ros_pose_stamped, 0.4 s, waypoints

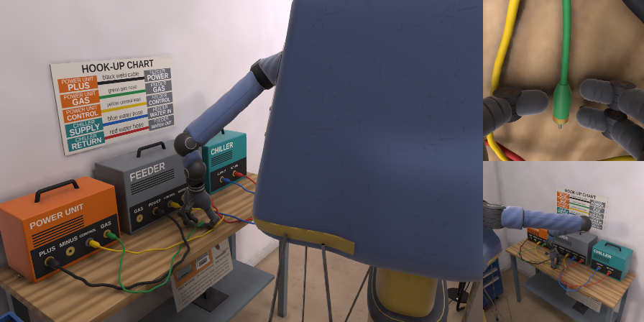R 594 -402 6, 10 -22 -97, 99 -1 11, 28, tips 0 -26 158, 15 25 160, -15 24 160. Base. Camera -77 784 719, 36 -88 -31, -93 -38 -1
pose: {position: {x: 0.5942, y: -0.4021, z: 0.0062}, orientation: {x: 0.711, y: 0.693, z: -0.041, w: 0.116}}
gripper: {position: 0.0280}
thumb: {thumb_x: 0.0000, thumb_y: -0.0261, thumb_z: 0.1584}
index: {index_x: 0.0152, index_y: 0.0246, index_z: 0.1599}
middle: {middle_x: -0.0152, middle_y: 0.0242, middle_z: 0.1603}
base: {forward: 0.0000, left: 0.0000, turn_left: 0.000}

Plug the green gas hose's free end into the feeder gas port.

pose: {position: {x: 0.5939, y: -0.4023, z: 0.0065}, orientation: {x: 0.714, y: 0.689, z: -0.042, w: 0.116}}
gripper: {position: 0.0238}
thumb: {thumb_x: 0.0000, thumb_y: -0.0229, thumb_z: 0.1584}
index: {index_x: 0.0152, index_y: 0.0216, index_z: 0.1599}
middle: {middle_x: -0.0152, middle_y: 0.0207, middle_z: 0.1603}
base: {forward: 0.0000, left: -0.0001, turn_left: -0.001}
